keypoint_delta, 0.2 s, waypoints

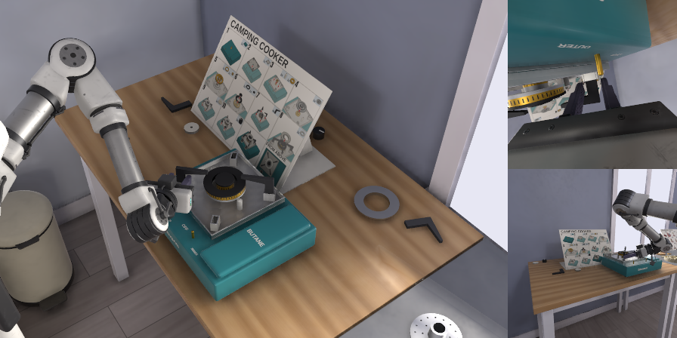R -178 978 972, 16 38 91, -98 0 18, 31. Base. Camera 1089, 0 70 72, 100 1 0

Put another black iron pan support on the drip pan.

R497482483501506499501505499 B500500500
